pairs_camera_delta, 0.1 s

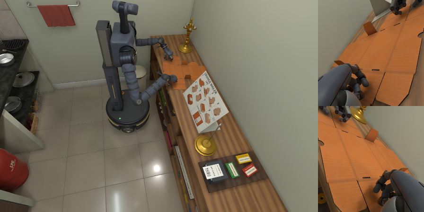R 125 -229 1653, 7 46 88, 67 -68 30, 28, tips 16 17 107, 16 76 107, 6 44 75, -10 40 66, -21 39 60. L 106 -494 1851, 9 70 71, -74 -43 51, 28, tips 16 -17 107, 16 -76 107, 6 -43 75, -10 -40 66, -21 -39 59. Base. Camera 1186, 7 -59 -80

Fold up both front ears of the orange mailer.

R: position x=-1 y=+3 z=+4 rotation rx=+0.0 ry=+0.0 rz=+0.0 grip=+1 thumb thumb_x=+0 thumb_y=+0 thumb_z=+0 index index_x=+0 index_y=+0 index_z=+0 middle middle_x=+0 middle_y=+0 middle_z=-1 ring ring_x=+0 ring_y=+0 ring_z=+0 little little_x=+0 little_y=+1 little_z=+0 | L: position x=+0 y=+3 z=+4 grip=+1 thumb thumb_x=+0 thumb_y=+0 thumb_z=+0 index index_x=+0 index_y=+0 index_z=+0 middle middle_x=+0 middle_y=+0 middle_z=+0 ring ring_x=-1 ring_y=+0 ring_z=+0 little little_x=+0 little_y=+0 little_z=+1 | base forward=+0 left=+0 turn_left=+0.0
